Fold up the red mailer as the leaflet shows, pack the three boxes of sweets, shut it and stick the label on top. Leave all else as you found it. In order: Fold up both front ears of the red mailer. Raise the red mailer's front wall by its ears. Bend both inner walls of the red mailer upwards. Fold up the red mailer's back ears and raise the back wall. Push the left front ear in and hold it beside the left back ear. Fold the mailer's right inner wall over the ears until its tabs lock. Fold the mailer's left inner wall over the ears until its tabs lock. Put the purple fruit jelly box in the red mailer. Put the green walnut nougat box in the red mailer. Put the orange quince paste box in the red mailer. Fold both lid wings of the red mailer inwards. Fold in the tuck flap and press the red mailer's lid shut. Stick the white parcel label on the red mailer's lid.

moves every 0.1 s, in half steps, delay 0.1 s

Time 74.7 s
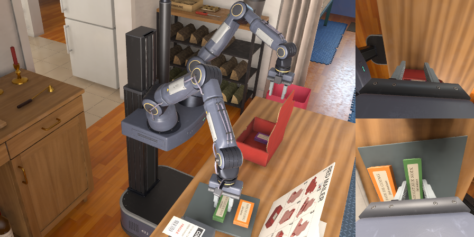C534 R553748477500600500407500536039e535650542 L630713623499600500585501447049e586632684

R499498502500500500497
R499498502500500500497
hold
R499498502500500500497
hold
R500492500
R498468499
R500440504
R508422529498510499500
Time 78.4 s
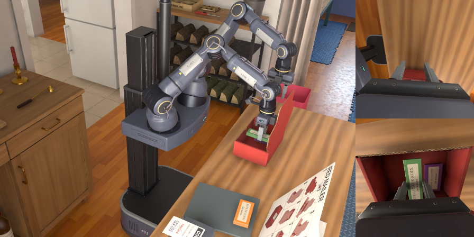C534 R605740570500600500552500586039e551654620 L630713623499600500585501447049e586633684

R498544499
R497532501500500500505
R496516500
hold
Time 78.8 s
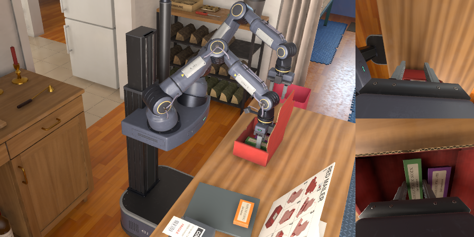C534 R605749571500600500552500586041e554657619 L630713623499600500585501447049e586633684

hold
R498498499
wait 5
R496500498
hold
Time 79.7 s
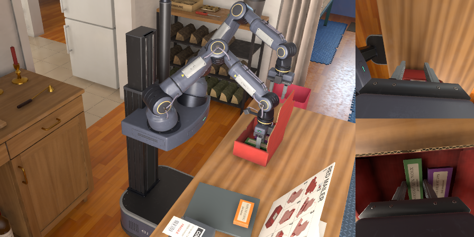C534 R605749570500600500552500586044e554657619 L630713623499600500585501447049e586633684

hold
hold
R498468499
R496436498e483478503
R495406496e473466500
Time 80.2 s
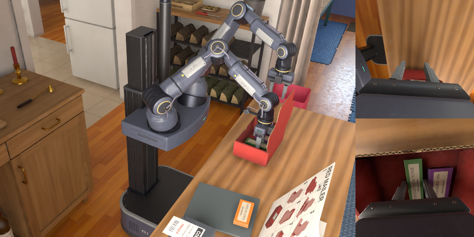C534 R605745570500600500552500586044e551654620 L630713623499600500585501447049e586633684

R488396488500496500504e470460492
R467412457500478500500e469452472
R443438425500458500508e471448450
R429464405500446500500e473450436
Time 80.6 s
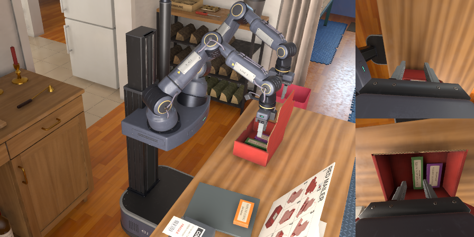C534 R601726564500600500542500591044e544644614 L630713623499600500585501447049e586633684

R423480398500442500509e475454428
R419488393500442500500e474458421
R422488395500442500503e475466419
R431492391499440502500e480476413
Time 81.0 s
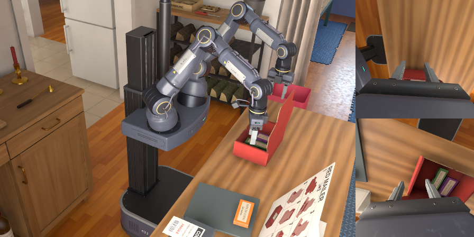C534 R584721542500600500501500600060e538634598 L630713623499600500585501447049e586633684

R442498382499438502500e488486403
R464506378498440499500e501506398
R481514375498440499500e511522396
R489518372500440500500e516536394
